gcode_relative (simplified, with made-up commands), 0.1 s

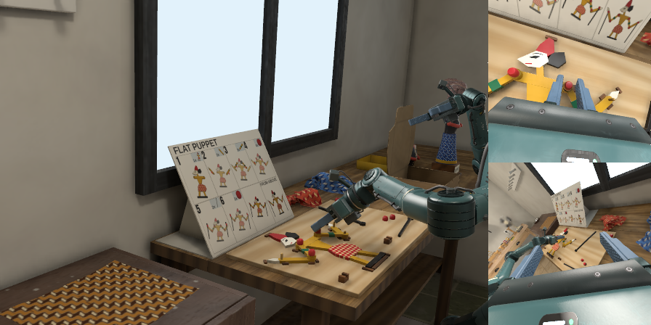R 348 -213 319, 68 67 -29, 55 -73 -40, 110. L 544 235 52, 72 -8 -69, -11 -99 0, 25. Base. Camera 194 1544 514, 39 -89 -22, -91 -41 4

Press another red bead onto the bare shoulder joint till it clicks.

T2 G91 G1 X0.8 Y0.0 Z1.4 A0.3 B4.1 C0.1 S24.8
